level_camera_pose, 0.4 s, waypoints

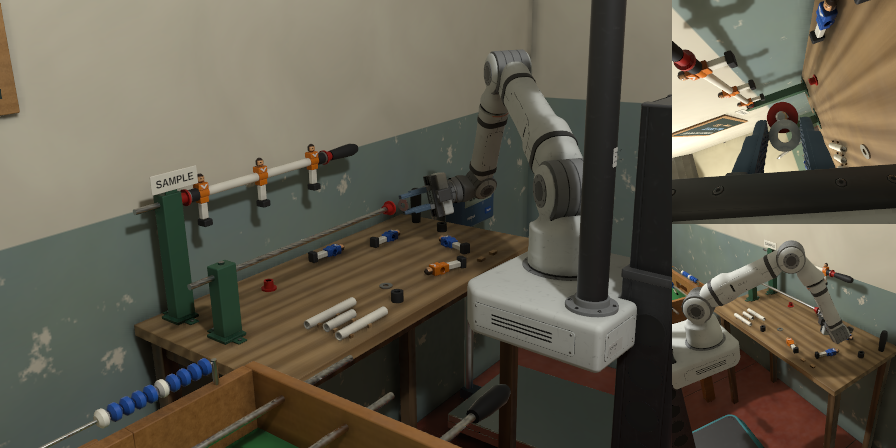R 156 550 1881, -94 13 -33, 19 97 -17, 31. Base. Camera 692, -2 30 95, 100 5 0
R539637720406513467519597483031 B500500500

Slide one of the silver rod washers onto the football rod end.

R535638723406513467519597483025
